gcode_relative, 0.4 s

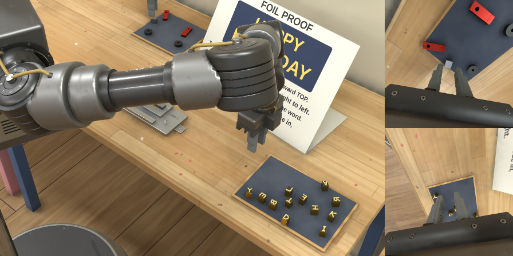R 523 -320 124, 0 0 -100, 92 39 0, 23. L 570 377 59, 0 0 -100, -60 -80 0, 26. Base. Camera -10 -1035 1055, 32 63 -71, 89 -45 1

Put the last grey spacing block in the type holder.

T1 G91 G1 X0.0 Y0.0 Z0.0 A0.0 B0.0 C0.0 S22.5
T2 G91 G1 X1.4 Y1.6 Z-15.9 A0.0 B0.0 C-4.3 S25.9
